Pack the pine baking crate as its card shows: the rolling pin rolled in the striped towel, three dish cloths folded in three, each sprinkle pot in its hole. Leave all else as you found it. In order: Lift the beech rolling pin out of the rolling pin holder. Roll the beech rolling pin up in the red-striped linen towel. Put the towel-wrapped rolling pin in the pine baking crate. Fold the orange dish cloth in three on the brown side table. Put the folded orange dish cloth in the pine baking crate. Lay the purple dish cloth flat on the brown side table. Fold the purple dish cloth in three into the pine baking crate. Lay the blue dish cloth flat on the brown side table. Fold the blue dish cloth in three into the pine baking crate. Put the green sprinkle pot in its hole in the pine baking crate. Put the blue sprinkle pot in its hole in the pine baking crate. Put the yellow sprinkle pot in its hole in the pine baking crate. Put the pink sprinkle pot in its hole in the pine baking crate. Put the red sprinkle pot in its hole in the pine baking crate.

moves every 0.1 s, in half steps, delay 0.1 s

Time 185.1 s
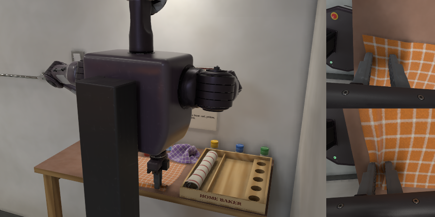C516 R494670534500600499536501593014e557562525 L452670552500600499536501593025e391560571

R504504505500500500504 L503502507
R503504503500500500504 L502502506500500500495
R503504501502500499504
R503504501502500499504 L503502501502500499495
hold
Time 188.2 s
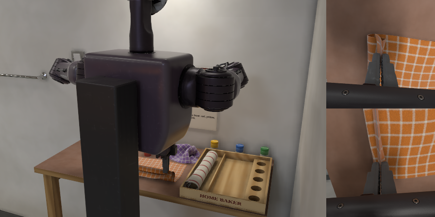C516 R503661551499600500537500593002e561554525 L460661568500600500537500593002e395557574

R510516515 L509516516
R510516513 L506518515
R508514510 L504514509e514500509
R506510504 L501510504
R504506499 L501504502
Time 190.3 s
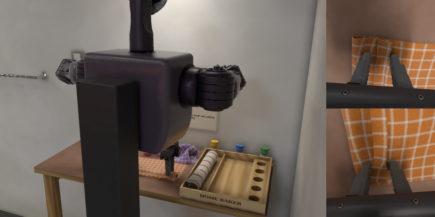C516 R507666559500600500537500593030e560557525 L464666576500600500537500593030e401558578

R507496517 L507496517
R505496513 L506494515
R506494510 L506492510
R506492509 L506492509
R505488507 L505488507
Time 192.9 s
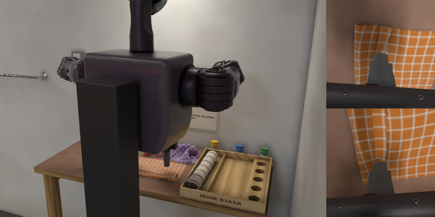C516 R503659559500600500537500593000e558553526 L467659575500600500537500593000e402556578

R492506480e496506501 L496506480
R494508479 L494508479
R494510479 L494510479
R495516483 L494516481
R496522484 L496522484
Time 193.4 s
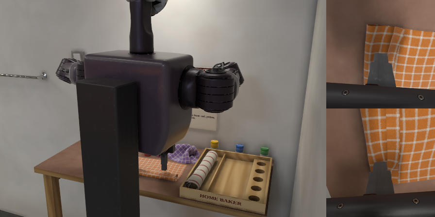C516 R501661554500600500537500593000e558555526 L465661570500600500537500593000e401557578

R499524492 L499522492
R501524497 L501524497
R503518501 L501520502
R503512503e499514498 L503512503
R504506511e502520495 L506504510
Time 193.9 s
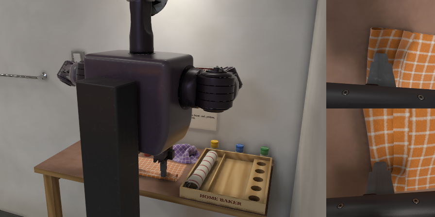C516 R500667553500600500537500593000e557559526 L465668568500600500537500593000e402560578

R507502519e501514497 L509502518
R511502522e501506497 L509500522
R512500523 L510498524
R509498522 L512498523
R508498520 L510498520
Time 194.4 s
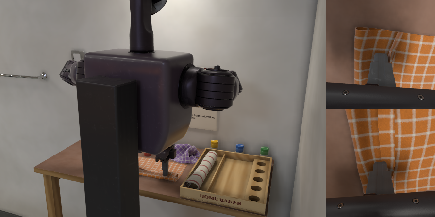C516 R503669558500600500537500593000e557562525 L467669574500600500537500593000e404560579

R508498520 L508496520
R508498520 L508498520
R510498520 L508500520
R510498520 L508498520
R510498520 L510496520
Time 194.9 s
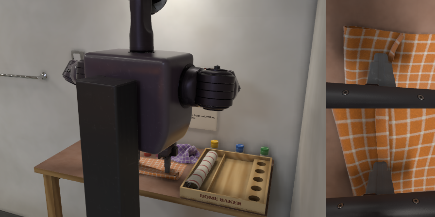C516 R505669565500600500537500593000e555562526 L469669580500600500537500593000e407560581

R510498520 L510496520
R508496520 L508496520
R508494520 L508496520
R507492517 L507494519
R508490514 L506490515
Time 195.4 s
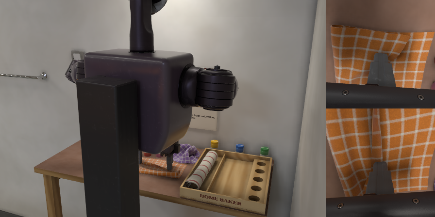C516 R507668571500600500537500593000e553561526 L472668587500600500537500593000e409559582

R506484510 L506484510e509490505
R506480509 L506478509e504484505
R504478505 L504476505
R503478503 L501478504
R503484501 L501484502
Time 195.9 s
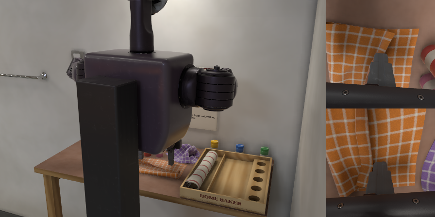C516 R509664575500600500537500593000e553559527 L473664590500600500537500593000e410557582

R502490499 L502490499
R501494497 L501494497
hold
hold
R501498497500500500540 L501498497500498500540
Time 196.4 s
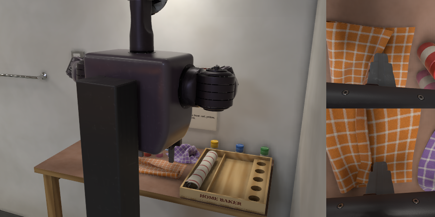C516 R509662575500600500537500593000e553558527 L473662591500600500537500593000e410556582

L501498497500498500540
L499498498500500500540
L499500498500500500537
hold
L500498496
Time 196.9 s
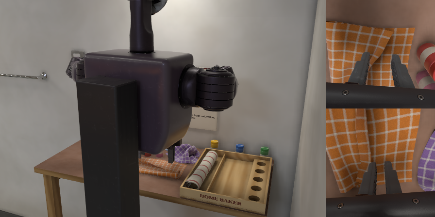C516 R509662576500600500537500593019e553558527 L473662591500600500536500593041e410556582

hold
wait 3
L501498497
R498498494 L502498495
R494498490 L501498493
R489498483e497494499 L502500488
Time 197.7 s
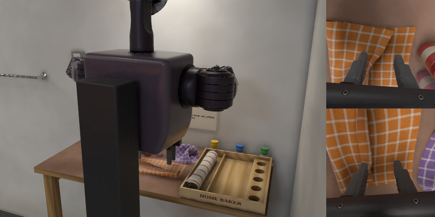C516 R509662575500600500537500593040e553558527 L474662590500600500536500593042e410556582

R487500479 L503500486
R485500480503498501500 L504500483
R486500482 L503502486
R490500485500500500500 L504504488
R493502488 L503504490
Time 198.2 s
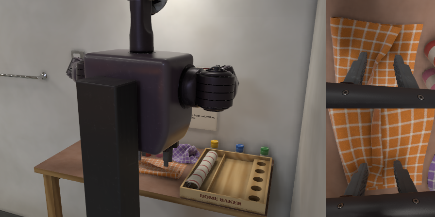C516 R505662571500600501536499593040e554557527 L474662587500600500536500593042e410557582

R496504491 L500506494
R500506494 L498508494
R500510496 L500510496
R500514496 L500512496
R500520496 L500514496
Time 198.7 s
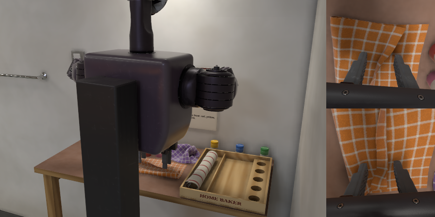C516 R504664570500600500536500593040e553559527 L474665586500600500536500593042e411558583

R500522496 L501516497
R501516497 L501512497
R499508498 L501506497
R499502496 L501502497
R500500496
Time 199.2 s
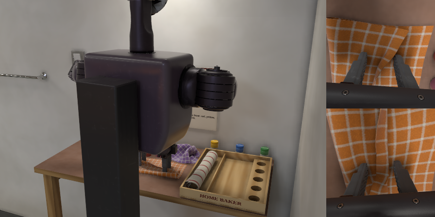C516 R504669570500600500536500593040e552562527 L474669586500600500536500593042e412560583

hold
hold
R501498497500500500495 L499498498500500500495
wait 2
R501498497500500500495
hold
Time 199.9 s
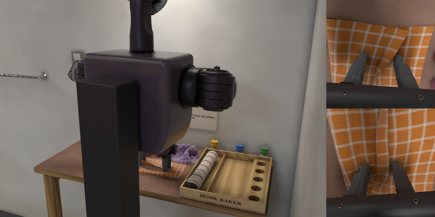C516 R504669569500600500536500593035e552562527 L474669586500600500536500593042e412560583

R501498497500500500495 L501498497502500499495
hold
R500498496500500500495 L500498496500500500495
hold
R501498497503500501495 L501498497500500500495
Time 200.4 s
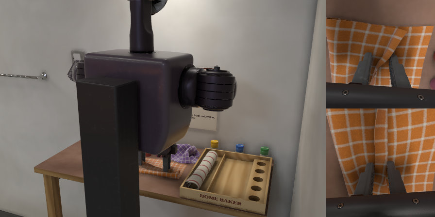C516 R504669569500600500536500593020e552562527 L474669586500600500536500593027e411560583

hold
R501498497500500500495 L501498497500500500495
hold
R499500498500500500497 L499498498500500500495
hold
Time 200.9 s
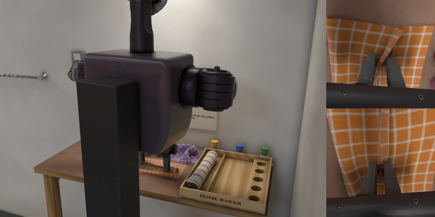C516 R504669570500600500536500593010e552562527 L474669586500600500536500593017e411560583

R500500496500500500497 L501498497500500500497
hold
L501500497500500500497
hold
L501498497501500502497
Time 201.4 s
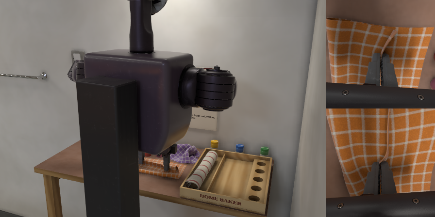C516 R504668570500600501536499593002e552562527 L474669586500600500536500593002e411560583

hold
hold
L499498498500500500504
hold
hold
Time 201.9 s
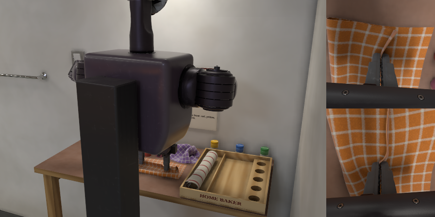C516 R504668570500600501536499593002e552562527 L474669586499600500536500593002e412560583

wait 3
R501502493 L500496496
R501498491 L499492492
R499494487 L497488488
R498488486 L495484487502502499500
R498482486 L493480483
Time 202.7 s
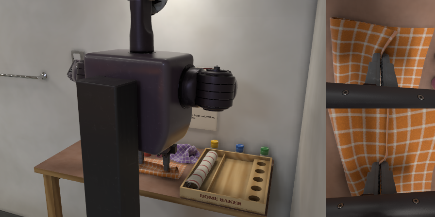C516 R503667568500600500536500593002e553561527 L474667585500600500536500593002e411559582

R498480484 L492476480500500500500
R497480482 L492476480
R498480484 L492478480
R498482484 L492478480
R495482483 L494476481
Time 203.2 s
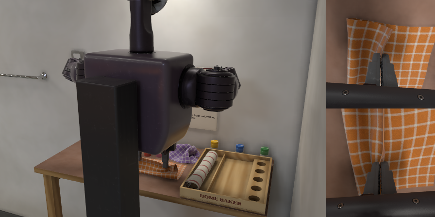C516 R502662565500600501536500593002e556559526 L471661580500600500536500593002e406557581

R495482483 L494476479
R497482482 L493478477
R497482482e499488503 L494478479
R495484483e502484499 L492478480
R495484483e504490499 L491478478
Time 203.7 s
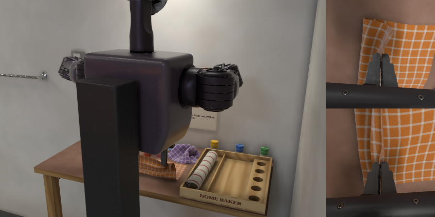C516 R501657561500600501536500593002e557556526 L469655575500600500536499593002e403555579

R497482482 L491478478
R497482482 L494476481
R498480484 L495476483
R498478484 L493476483
R496478484 L495474483
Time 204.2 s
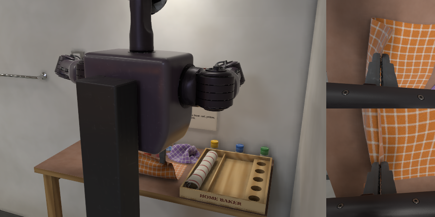C516 R499652557499600501536500593002e559553526 L467649570500600500536500593002e400553577

R496476484 L496472484
R498472486 L495472487
R498470484 L495472487
R498472484e498472501 L497472486e497496497
R498474484e494460500 L496472484e495488498
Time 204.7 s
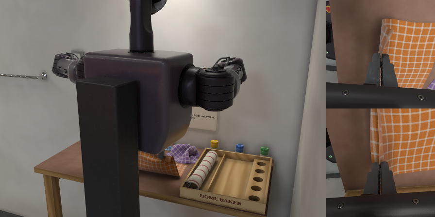C516 R498645553499600501536500593002e561550525 L466641567500600500536500593002e397551576

R498474484e494470500 L493474483e495482493
R496476484e496482500 L494476485e492490497
R498482486 L495480487e494496496
R500488489 L498486490e497494499
R501490493e494486500 L500490494e500494500
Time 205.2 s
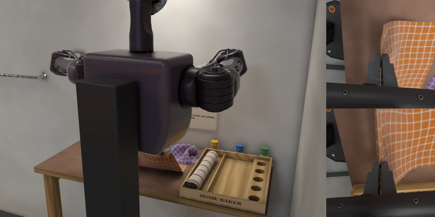C516 R496639550499600501536500593002e560543525 L464635563501600500536499593002e395549575

Re494486500 L500496496500502500500e500494500
L499498496
hold
hold
hold
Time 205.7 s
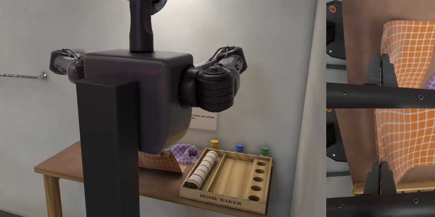C516 R496638550499600500536500593002e560540525 L464634563501600500537500593002e395548574

hold
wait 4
R502500499 L501498502
R503498503 L504496505
R506496509 L506494509
R508494514501500497500 L507492512503500501500
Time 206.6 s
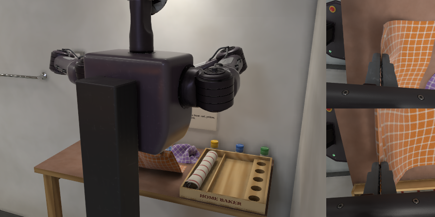C516 R496638550499600500536500593002e560540525 L465634564501600500537500593002e395547574

R510492520 L509492518e509486507
R511494522502500499500 L508492520e509484505
R511494522 L510492520502500499500e508492503
R511494522502500499500 L511492522504500499500e508494503
R511496522503500497500 L511494522e509492505
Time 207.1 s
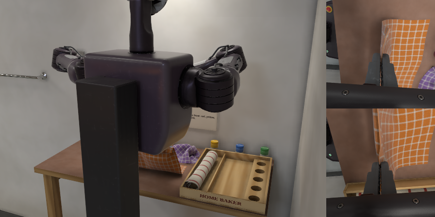C516 R499637556500600501536499593002e560539524 L467632569501600501537498593002e397545576

R511498522 L508496520503498501500e509490507
R511498522 L508496520e514490507
R511498522502500499500 L509498522502500499500e510490504
R512500523504500499500 L510500524504500499500
R512502523 L510500524
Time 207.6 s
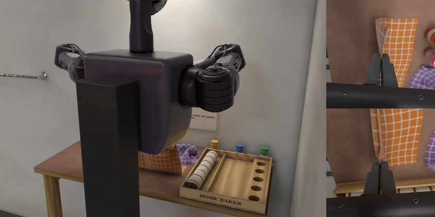C516 R502636563502600503536497593002e558538525 L470632576501600503536497593002e400542577

R511504522502500499500 L509502522
R510504520504500499500 L508504520504502500500
R509506518 L507506519
R509510516 L507508517504500499500
R508514514504500499500 L509512516
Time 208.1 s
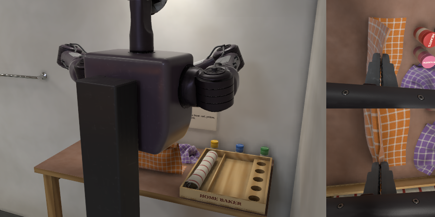C516 R504637570502600505536494593002e557539525 L472633583501600506537494593002e402542578

R508518514 L506518515502500499500
R508520514 L506520515504500499500
R508522514504500499500 L508520514
R508522514 L505520513504500500500
R507522512504500499500 L505520513
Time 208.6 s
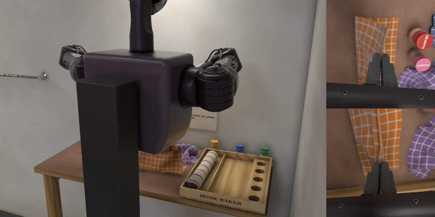C516 R506643575503600508536492593002e555542526 L474639588503600507536492593002e404544580

R508520514 L506520515502500499500
R508518514502502499500 L506520515504500499500
R508518514502500499500 L506518515
R508518514504500499500 L506516515
R508516514 L508516514502500499500
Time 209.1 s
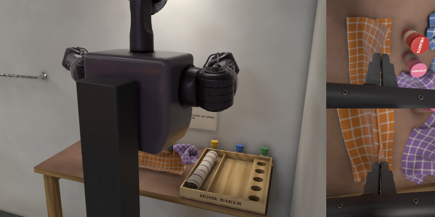C516 R508649580504599510536490593002e553546527 L476645592503599510536489593002e407546581

R508516514502500499500 L508516514
R508518514 L506516515504500499500
R508518514502500499500 L507516517
R508516514504500499500 L506516515
R508516514 L506516515502500499500
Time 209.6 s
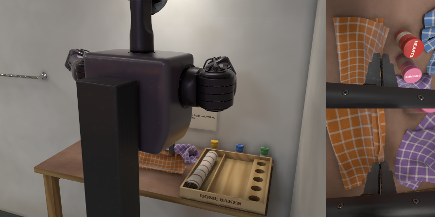C516 R510654585505599511536488592002e551550528 L478650597504599512536487592002e409548582

R507514512 L505514513
R506512510502500499500e490524502 L506512510
R507510506 L505508507503500501500
R505506502 L503504501
L500500500
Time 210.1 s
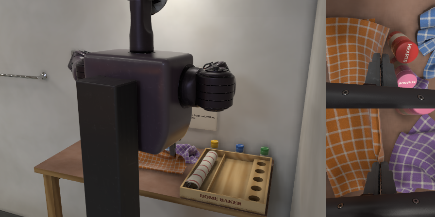C516 R512659589505599513536486592002e549554528 L480654601504599513536487592002e412550584

hold
hold
hold
hold
R502498495 L500498496
R501498493 L499498492502500499500
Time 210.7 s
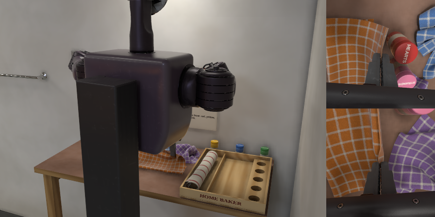C516 R512659589505599513536486592002e549555528 L480654602504599513536486592002e412550584

R500498489502500499500 L499498487
R499498487504500499500 L498500484504500499500
R498500486504500499500 L496502480504500499500
R496500484504500499500e509512496 L496502478503500497500
R496500484506500498500e508516499 L496504480506500498500
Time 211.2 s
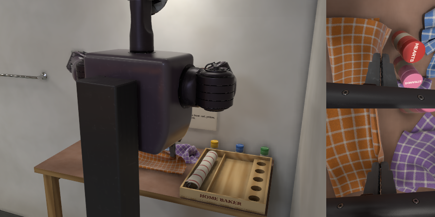C516 R511659587506599515536484592002e551554528 L479655598506599515536484592002e411550583

R498502484506500498500e509510496 L495506483506500498500
R497502486506500498500e504508499 L495508483506500498500
R497506486507500497500 L495508483507500497500
R497508486507500497500 L495510483507500497500
R497506486506500498500 L496510484507500497500
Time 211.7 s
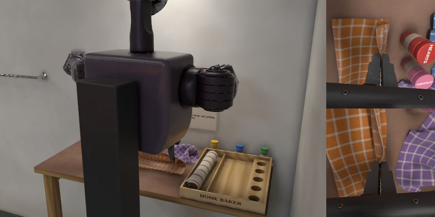C516 R510660583509597521535477591002e554557527 L477657594509597521535477591002e407552582

R497508486506500498500 L496514484507500497500
R497508486507500497500 L496514484506500498500
R497506486507500497500 L496512484506500498500
R497506486506500500500 L496510484507500497500
R497506486506500500500 L496510484507500497500
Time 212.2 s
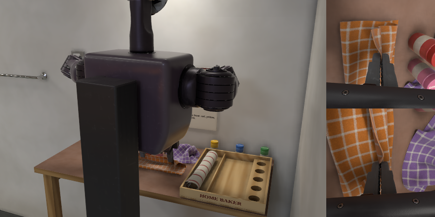C516 R509663580511596527535471589002e554558527 L476662590511596526535471589002e405554580

R497508486507500497500e501518497 L495512483507500497500
R497508488507500497500e503520497 L496512484507500497500
R497508486506500498500e503518497 L496510484507500497500
R497506488506500498500e501514497 L496510484506500500500
R498506490506500498500 L497508488506500500500e492514497
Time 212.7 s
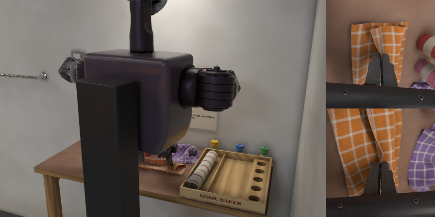C516 R507665577513594532534465587002e555561526 L474665586513594533534465587002e403557579

R499504492504500499500 L499504492e489514494
R500502494504500499500 L498502494502500499500e492506497
R500500496502500499500 L500500496
hold
hold
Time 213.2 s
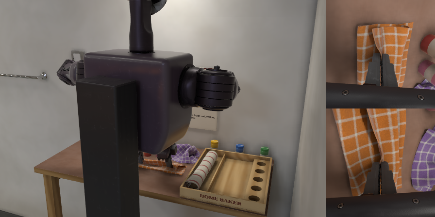C516 R507666576514593535534463586002e555563526 L474666585514593535533462586002e402559578

hold
hold
R501498497500500500528 L499498498500500500528
hold
hold
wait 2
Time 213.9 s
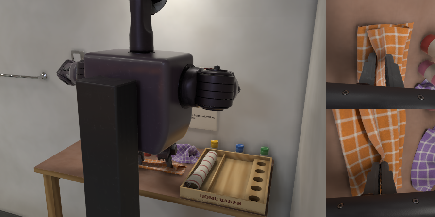C516 R507666576514593535534463586002e555563526 L474666585514593535534463587021e402559578

L501498497
hold
hold
hold
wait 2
R500496496 L500496496
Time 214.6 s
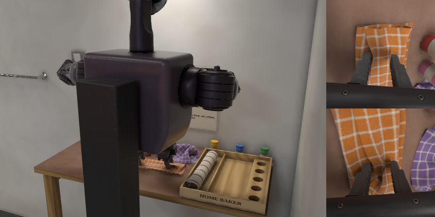C516 R507666576514593535534463586030e555563526 L474666585514593535534463586030e402559578

R498494494 L500494494
R496490491 L498490490
R496488484 L494486485
R497488482498500501500 L493486483498500501500
R494488481496500501500 L495488483496500501500
